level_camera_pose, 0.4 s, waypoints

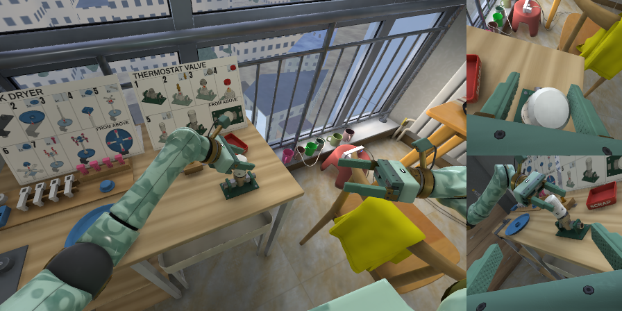R 275 389 296, -94 17 29, 33 34 88, 110. L 35 454 402, 71 61 34, 43 0 -90, 60. Camera 595, 0 74 67, 100 0 0
R569597324406517529533534588110 L509613351571561534543500410060

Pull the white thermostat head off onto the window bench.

L509620351571561534543500410063
